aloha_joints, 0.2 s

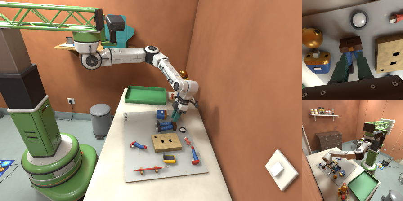R joints -20 91 104 92 74 80 -73, 828 -178 88, -26 -2 -97, 7 -100 0, 24. Torso joints 438. Base. Camera 568 -934 699, 12 84 -53, 99 -10 6
[-0.353, 1.597, 1.814, 1.610, 1.297, 1.399, -1.267, 0.25, 0.438, 0.000, 0.000, 0.000]

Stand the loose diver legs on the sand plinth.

[-0.354, 1.593, 1.812, 1.612, 1.305, 1.402, -1.269, 0.25, 0.439, 0.000, 0.000, 0.000]
